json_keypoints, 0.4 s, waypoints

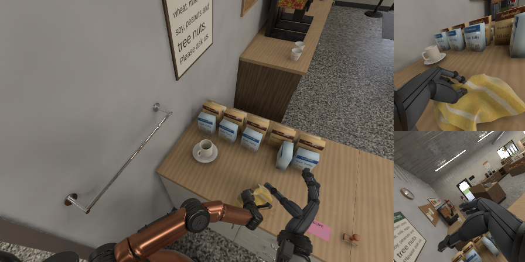R 418 -208 700, 69 72 5, 71 -69 10, 81, tips 13 -10 103, 18 89 104, 3 90 105, -11 90 102. L 612 -155 64, 50 -25 -83, -53 -84 -8, 0, tips 14 -37 102, 25 -49 105, 1 -49 105, -8 -37 46. Camera 153 -143 1147, 52 35 -78, 49 -87 -6
{"right": {"points": [334.8, -294.6, 693.5, 381.8, -173.3, 694.8, 453.6, -242.9, 705.1], "thumb": [12.5, -10.3, 103.3], "index": [17.8, 89.0, 104.3], "middle": [3.3, 89.6, 105.3], "ring": [-10.6, 89.9, 102.2]}, "left": {"points": [551.5, -125.3, 163.4, 606.6, -163.1, 63.3, 617.3, -146.3, 64.8], "thumb": [14.3, -36.9, 102.3], "index": [25.1, -48.8, 105.0], "middle": [0.8, -48.8, 104.7], "ring": [-8.4, -36.6, 46.4]}}

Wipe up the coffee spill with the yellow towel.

{"right": {"points": [334.5, -294.9, 693.5, 381.4, -173.5, 694.8, 453.3, -243.1, 705.2]}, "left": {"points": [549.6, -122.6, 122.8, 605.2, -159.8, 22.6, 615.6, -142.8, 24.1], "thumb": [17.7, -65.7, 84.4], "index": [17.0, -32.6, 97.2], "middle": [4.4, -33.4, 96.2], "ring": [-8.4, -36.2, 46.8]}}
